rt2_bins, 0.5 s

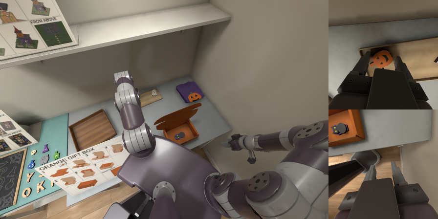R 345 -221 161, 12 28 -95, 81 -58 -6, 45. L 406 582 23, 9 7 -99, 61 -79 0, 71. Base. Camera 1 35 859, 44 25 -86, 49 -87 0

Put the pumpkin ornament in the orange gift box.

0 128 128 128 128 128 128 134 128 127 123 128 128 128 62 128 128 128
